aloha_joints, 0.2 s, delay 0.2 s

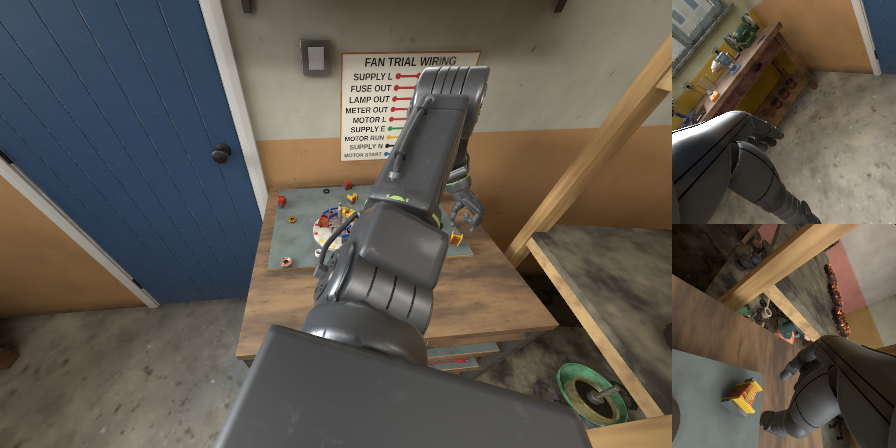R joints 23 118 -122 72 143 -62 104, -156 -651 938, 5 26 -96, -98 20 0, 24, tips 13 14 104, 13 65 106, 5 37 62, -8 34 55, -18 33 50. L joints -30 128 26 121 78 -44 66, 503 262 1066, 0 0 -100, -100 0 0, 81, tips 13 10 103, 18 -89 104, 3 -90 105, -11 -90 102, -24 -88 86. Torso joints 730. Base. Head -75 43. Camera 72 -82 1406, 19 -71 -68, -97 -26 0
[-0.520, 2.237, 0.445, 2.106, 1.360, -0.763, 1.148, 1.00, 0.013, 0.010, 0.103, 0.018, -0.089, 0.104, 0.003, -0.090, 0.105, -0.011, -0.090, 0.102, -0.024, -0.088, 0.086, 0.400, 2.068, -2.130, 1.257, 2.492, -1.087, 1.819, 0.30, 0.013, 0.014, 0.104, 0.013, 0.065, 0.106, 0.005, 0.037, 0.062, -0.008, 0.034, 0.055, -0.018, 0.033, 0.050, 0.730, 0.000, 0.000, 0.000, -1.310, 0.751]

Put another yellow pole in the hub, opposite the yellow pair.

[-0.520, 2.238, 0.446, 2.106, 1.360, -0.763, 1.148, 1.00, 0.013, 0.010, 0.103, 0.018, -0.089, 0.104, 0.003, -0.090, 0.105, -0.011, -0.090, 0.102, -0.024, -0.088, 0.086, 0.412, 2.047, -2.145, 1.242, 2.493, -1.079, 1.825, 0.30, 0.013, 0.014, 0.104, 0.013, 0.065, 0.106, 0.005, 0.037, 0.062, -0.008, 0.034, 0.055, -0.018, 0.033, 0.050, 0.730, 0.000, 0.000, 0.000, -1.308, 0.751]
